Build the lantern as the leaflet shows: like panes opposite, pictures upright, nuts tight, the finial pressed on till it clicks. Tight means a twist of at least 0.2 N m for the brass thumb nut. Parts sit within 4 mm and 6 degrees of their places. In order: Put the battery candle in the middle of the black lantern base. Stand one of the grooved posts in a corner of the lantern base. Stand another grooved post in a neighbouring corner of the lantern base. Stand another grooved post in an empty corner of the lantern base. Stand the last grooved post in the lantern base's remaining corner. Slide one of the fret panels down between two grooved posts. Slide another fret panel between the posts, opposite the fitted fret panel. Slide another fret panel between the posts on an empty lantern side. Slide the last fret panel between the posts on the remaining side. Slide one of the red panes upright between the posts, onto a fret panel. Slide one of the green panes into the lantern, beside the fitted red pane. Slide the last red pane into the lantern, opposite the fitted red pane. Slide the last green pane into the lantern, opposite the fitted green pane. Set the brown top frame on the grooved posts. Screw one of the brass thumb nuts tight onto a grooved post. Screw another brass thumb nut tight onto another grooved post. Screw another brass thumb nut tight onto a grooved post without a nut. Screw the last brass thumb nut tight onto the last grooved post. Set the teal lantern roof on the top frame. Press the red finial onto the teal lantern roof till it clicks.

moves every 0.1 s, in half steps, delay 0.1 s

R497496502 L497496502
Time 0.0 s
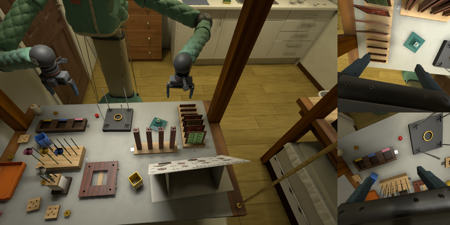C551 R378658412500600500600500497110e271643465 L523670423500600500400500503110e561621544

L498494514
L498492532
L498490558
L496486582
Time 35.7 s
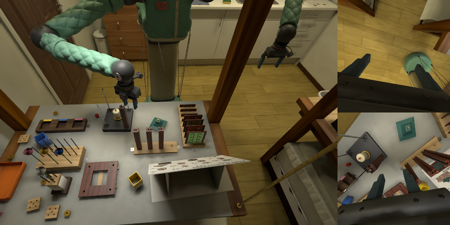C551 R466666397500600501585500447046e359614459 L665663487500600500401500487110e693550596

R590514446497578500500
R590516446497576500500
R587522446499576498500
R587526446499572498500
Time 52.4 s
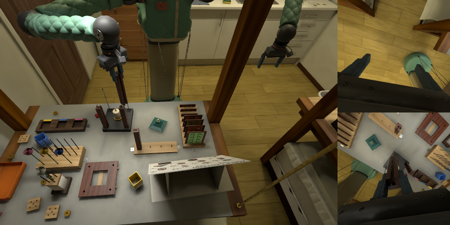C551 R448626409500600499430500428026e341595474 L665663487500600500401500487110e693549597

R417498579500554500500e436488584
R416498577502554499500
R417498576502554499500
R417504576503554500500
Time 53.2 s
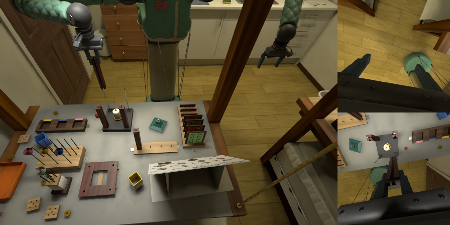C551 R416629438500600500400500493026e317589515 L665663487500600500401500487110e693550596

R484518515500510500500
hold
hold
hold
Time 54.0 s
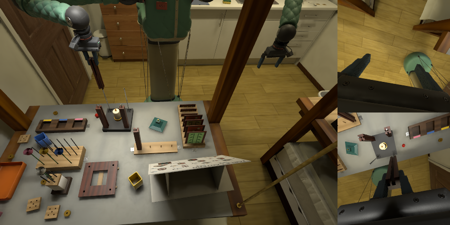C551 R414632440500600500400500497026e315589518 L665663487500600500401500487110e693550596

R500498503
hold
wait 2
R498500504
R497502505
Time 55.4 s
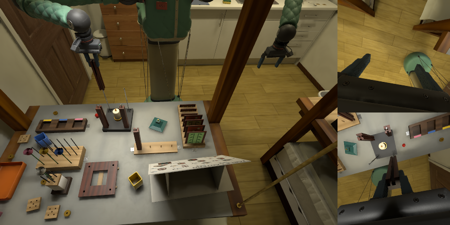C551 R414635440500600500400500497026e315590519 L665663487500600500401500487110e693550596

hold
hold
R498522504
R498550504
R498578504
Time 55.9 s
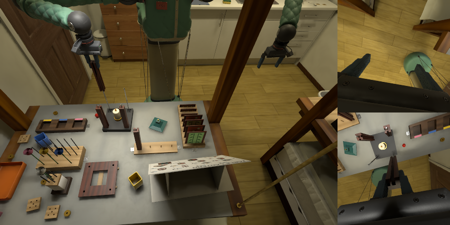C551 R414640440500600500400500497026e315591519 L665663487500600500401500487110e693550596

R498592501
R498600501
R498600501
R497598502e509518483
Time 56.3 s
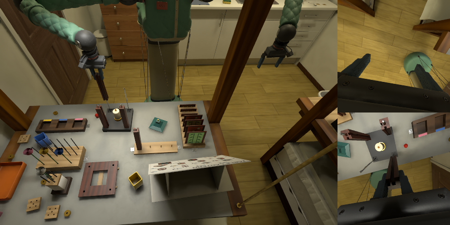C551 R414661440500600500400500497026e316595519 L665663487500600500401500487110e693550596

R498600504
R500592503500500500500
R500580503
R498560504
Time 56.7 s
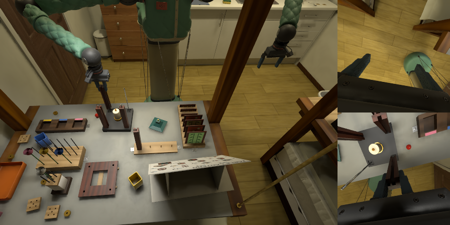C551 R414681440500600500400500497026e317599516 L665663487500600500401500487110e693550596

R498540504
R500518503
hold
hold
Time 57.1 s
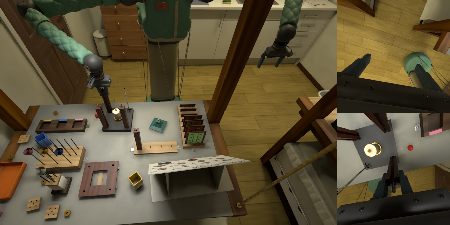C551 R414687440500600500400500497026e317601515 L665663487500600500401500487110e693550596

R498500504
R498500504500500500520
hold
hold
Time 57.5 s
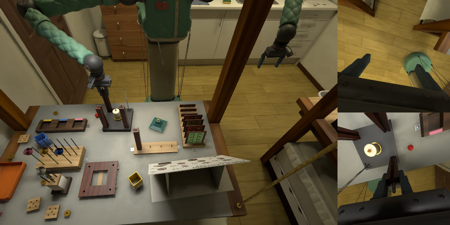C551 R414687440500600500400500497046e317601516 L665663487500600500401500487110e693550596

R498498501
hold
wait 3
R500496500
hold
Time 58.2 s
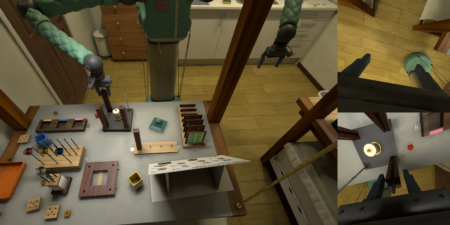C551 R414687440500600500400500497046e317601515 L665663487500600500401500487110e693550596

hold
hold
R498474501
R498448501
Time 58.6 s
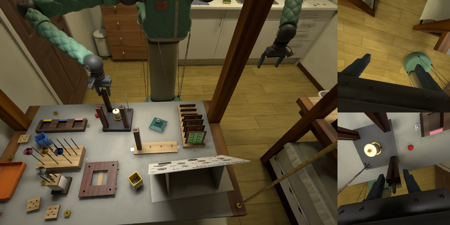C551 R414685440500600500400500497046e317600516 L665663487500600500401500487110e693550596

R502420499
R510404490
R530418464
R551444436500498500500e534518417
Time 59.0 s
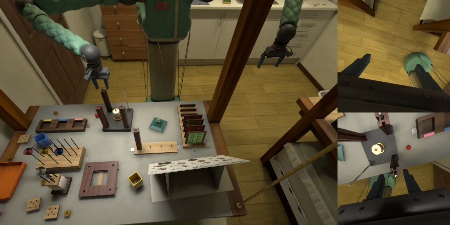C551 R417668437500600500400500497046e318598513 L665662487500600500401500487110e693550596

R566472419e549526392
R571488413500498500500e559526387
R569496417e560532396
R569494417e566532399
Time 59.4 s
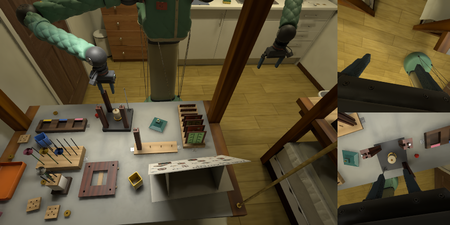C551 R432665419500600500400500496046e329603492 L665663486500600500401500487110e693550596

R566498419500498500500e568530405
R568498418e573526406
R569502417497498500500e576520409
R570506414497498500500
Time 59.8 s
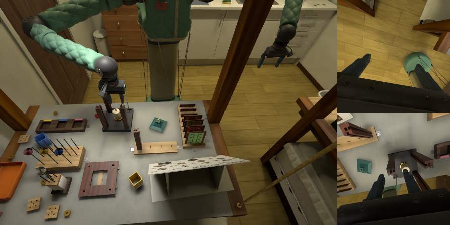C551 R446665402500600501400500495046e343608474 L665663487500600500401500487110e693550596

R568512413
R567518417
R565526421499498498500
R561532426
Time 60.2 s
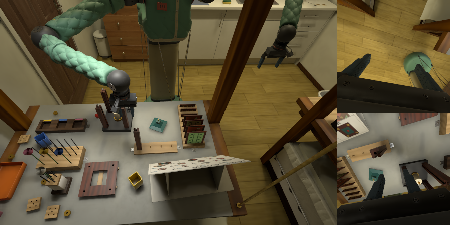C551 R461669384500600501400500494046e359612459 L665663487500600500401500487110e693550597

R545534444
R525532464
R509520485
hold
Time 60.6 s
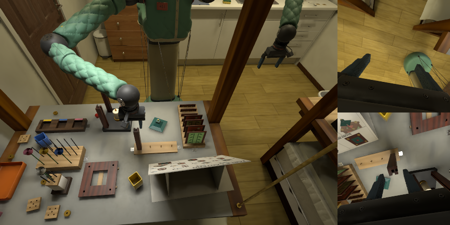C551 R469676375500600501400500493046e369616453 L665663487500600500401500487110e693549597

hold
hold
R497512500498498501500
R497528500
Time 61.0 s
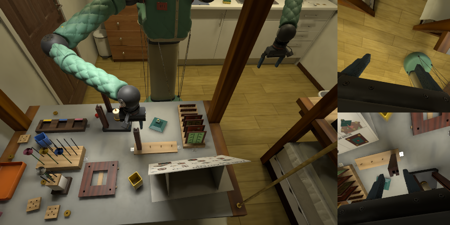C551 R469677375500600500400500493046e369616453 L665663487500600500401500487110e693549597

R497542502
R497544502
R497538502
R498532504
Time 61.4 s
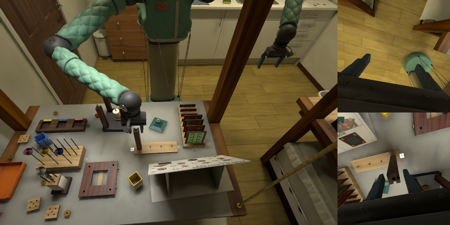C551 R469686375500600500400500492046e370620454 L665663487500600500401500487110e693549597

R497516502
hold
hold
hold
R498498501500500500464
